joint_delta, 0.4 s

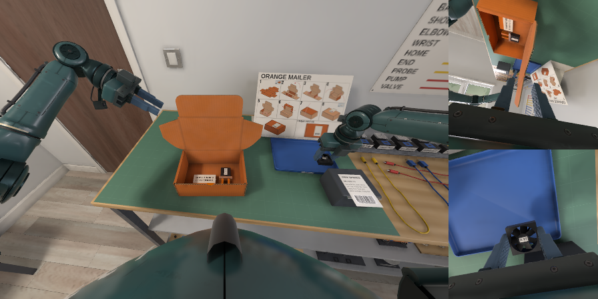R joints 103 62 -122 91 90 -62 33, 505 -393 915, 16 -2 -99, -9 -100 0, 49. L joints 66 45 -40 76 113 -94 122, 529 209 1120, -1 -79 -61, 100 0 -1, 32. Torso joints 424. Base. Head 0 45. Camera 111 0 1354, 71 0 -71, 0 -100 0

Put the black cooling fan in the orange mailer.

R558466519658477431671491 L500500500500500500500500
